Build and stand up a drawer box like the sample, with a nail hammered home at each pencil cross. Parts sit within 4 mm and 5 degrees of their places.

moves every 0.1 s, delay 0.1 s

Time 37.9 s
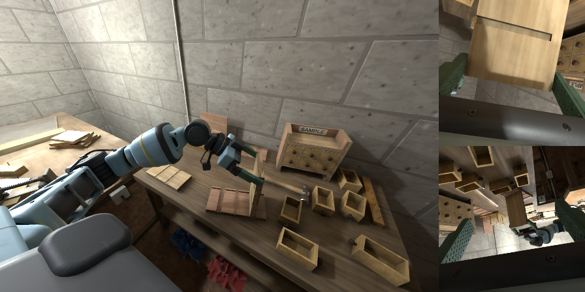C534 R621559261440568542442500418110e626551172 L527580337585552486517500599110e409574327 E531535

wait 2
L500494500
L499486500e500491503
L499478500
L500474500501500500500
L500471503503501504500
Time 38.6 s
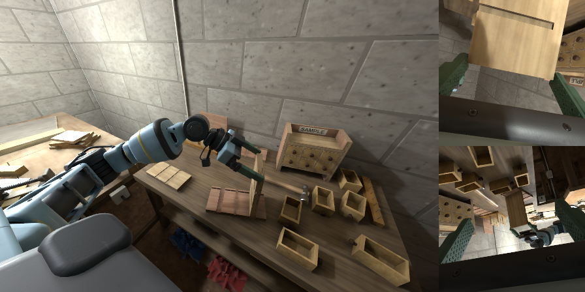C534 R621559261440568542442500418110e626551172 L527573337585552486516500599110e410569329 E531535

L499471506505502508500
L498476509507503511500
L496484511509504514500
L493485511510504515500
L490484510510504515500
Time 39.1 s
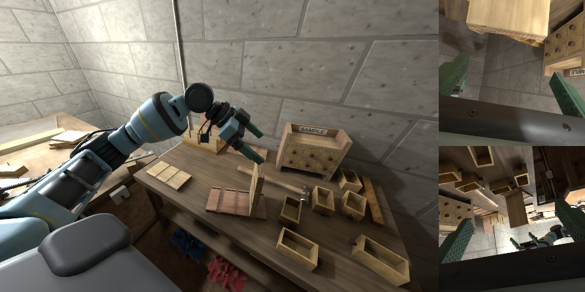C534 R621559261440568542442500418110e626551172 L525561342573568489522492597110e420557334 E531534

L488488510509504516500
L487494512508504516500
L486507517509503516500
L487521521509503516500e507490501
L487530524509502516500e506495501
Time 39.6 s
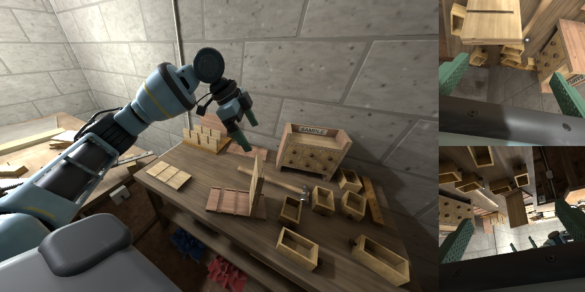C534 R621559261440568542442500418110e626551172 L518559349549587498533484593110e426547336 E531534

L486533525510502515500e503501500
L484534524509501516500e503502500
L482532523508501516500
L482530521507501515500
L483524518507501513500
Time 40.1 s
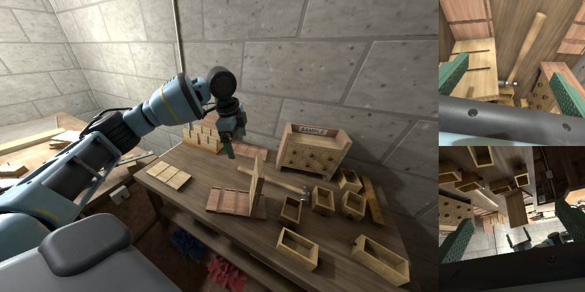C534 R621559261440568542442500418110e626551172 L510577362521597511542481589110e428548336 E531535

L484520514505500511500
L488515510504500508500
L493508506503500505500
L497503502501500502500
L500499500
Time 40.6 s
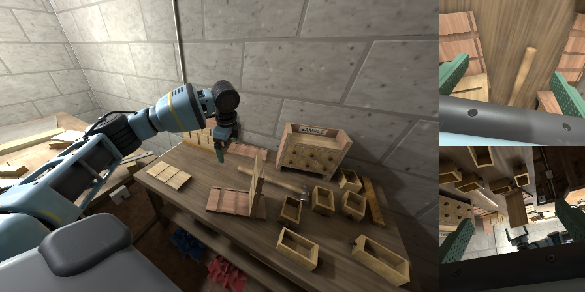C534 R621559261440568542442500418110e626551172 L503585367506598518545481587110e428549336 E531535

hold
hold
hold
B499499501
B498495504
B496489509
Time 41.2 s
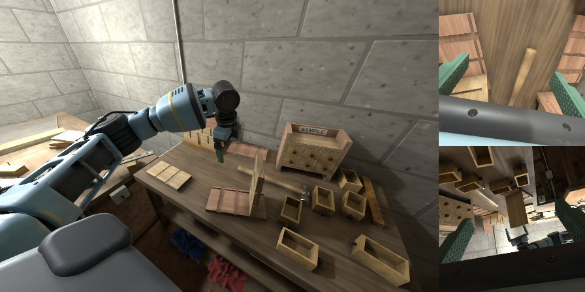C534 R622559261440568542442500418110e627551172 L503585367507598518545481587110e429549336 E531535

B494483513
B492478517
B490473521
B488469524
B488467526
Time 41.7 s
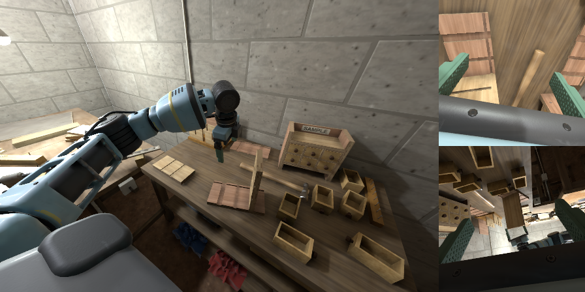C534 R622559261440568542442500418110e627551172 L503585367507598518545481587110e429549336 E531535

B487465527
B487464528
B487464529
B487465528
B488466526
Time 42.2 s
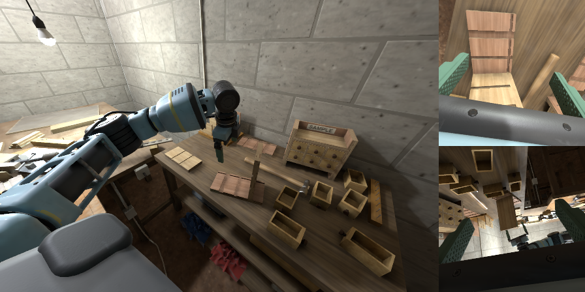C534 R621559261440568542442500418110e626551172 L503584367507598518545481587110e428549336 E531534

B489469524
B490473521
B492478518
B494482514
B495488510
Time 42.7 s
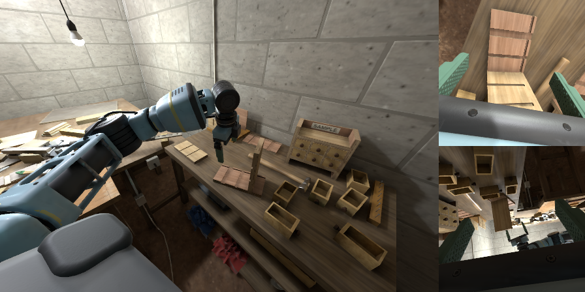C534 R621559261440568542442500418110e626551172 L503584367507598518545481587110e428549336 E531534

B497494505
hold
hold
L500501501
hold
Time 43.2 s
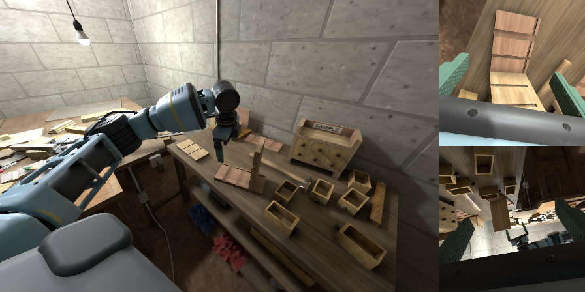C534 R621559261440568542442500418110e626551172 L503585367507598518545481587110e429549336 E531535

hold
hold
hold
L496503505502501503500
L492506510504501507500
L488509515506502511500
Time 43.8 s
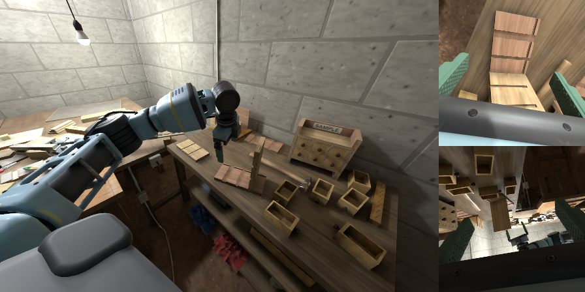C534 R621559261440568542442500418110e626551172 L502585369504598520547481586110e429549336 E531535

L485512520507503514500
L483513522508503515500
L482513523509503516500
L482513524509503517500
L482513524509503517500
